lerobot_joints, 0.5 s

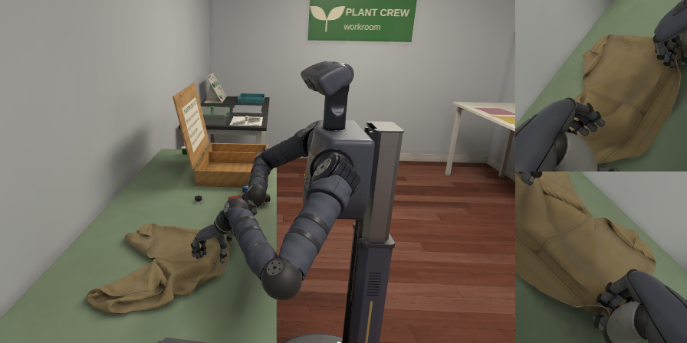R joints 50 42 -91 129 9 -83 86, 409 -95 815, 6 1 -100, 99 9 6, 0, tips 17 46 121, 21 59 125, 4 56 124, -13 55 122, -28 56 109. L joints 41 52 -60 131 38 -71 41, 429 128 887, 0 0 -100, -86 51 0, 61, tips 15 -9 125, 21 -85 125, 4 -85 125, -12 -85 122, -28 -87 109. Torso joints 696. Base. Camera 263 1288 1588, 2 -94 -33, -100 -3 2
{"right_j1.pos": 50.0, "right_j2.pos": 41.7, "right_j3.pos": -90.6, "right_j4.pos": 128.6, "right_j5.pos": 9.5, "right_j6.pos": -83.2, "right_j7.pos": 86.1, "right_grip.pos": 0, "right_thumb_x.pos": 16.5, "right_thumb_y.pos": 46.0, "right_thumb_z.pos": 120.6, "right_index_x.pos": 21.0, "right_index_y.pos": 58.8, "right_index_z.pos": 124.7, "right_middle_x.pos": 3.7, "right_middle_y.pos": 56.1, "right_middle_z.pos": 123.6, "right_ring_x.pos": -12.6, "right_ring_y.pos": 55.4, "right_ring_z.pos": 121.8, "right_little_x.pos": -28.0, "right_little_y.pos": 56.0, "right_little_z.pos": 108.9, "left_j1.pos": 41.4, "left_j2.pos": 52.0, "left_j3.pos": -60.1, "left_j4.pos": 131.3, "left_j5.pos": 38.3, "left_j6.pos": -70.7, "left_j7.pos": 40.7, "left_grip.pos": 63, "left_thumb_x.pos": 14.9, "left_thumb_y.pos": -9.1, "left_thumb_z.pos": 124.5, "left_index_x.pos": 21.3, "left_index_y.pos": -84.5, "left_index_z.pos": 125.4, "left_middle_x.pos": 4.0, "left_middle_y.pos": -85.0, "left_middle_z.pos": 125.0, "left_ring_x.pos": -12.3, "left_ring_y.pos": -85.1, "left_ring_z.pos": 121.6, "left_little_x.pos": -27.9, "left_little_y.pos": -86.6, "left_little_z.pos": 109.2, "t1.pos": 696.4, "forward.pos": 0.0, "left.pos": 0.0, "turn_left.pos": 0.0}

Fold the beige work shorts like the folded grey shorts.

{"right_j1.pos": 50.0, "right_j2.pos": 41.7, "right_j3.pos": -90.6, "right_j4.pos": 128.5, "right_j5.pos": 9.5, "right_j6.pos": -83.2, "right_j7.pos": 86.1, "right_grip.pos": 0, "right_thumb_x.pos": 17.7, "right_thumb_y.pos": 57.0, "right_thumb_z.pos": 115.5, "right_index_x.pos": 20.3, "right_index_y.pos": 47.9, "right_index_z.pos": 120.7, "right_middle_x.pos": 4.0, "right_middle_y.pos": 54.1, "right_middle_z.pos": 122.6, "right_ring_x.pos": -12.5, "right_ring_y.pos": 54.7, "right_ring_z.pos": 121.2, "right_little_x.pos": -28.0, "right_little_y.pos": 55.9, "right_little_z.pos": 108.9, "left_j1.pos": 33.7, "left_j2.pos": 47.1, "left_j3.pos": -64.4, "left_j4.pos": 127.1, "left_j5.pos": 24.2, "left_j6.pos": -65.6, "left_j7.pos": 43.4, "left_grip.pos": 63, "left_thumb_x.pos": 15.0, "left_thumb_y.pos": -9.0, "left_thumb_z.pos": 124.5, "left_index_x.pos": 21.3, "left_index_y.pos": -84.6, "left_index_z.pos": 125.3, "left_middle_x.pos": 3.9, "left_middle_y.pos": -85.0, "left_middle_z.pos": 124.9, "left_ring_x.pos": -12.3, "left_ring_y.pos": -85.3, "left_ring_z.pos": 121.7, "left_little_x.pos": -27.8, "left_little_y.pos": -86.2, "left_little_z.pos": 109.2, "t1.pos": 696.3, "forward.pos": 0.0, "left.pos": 0.0, "turn_left.pos": 0.0}
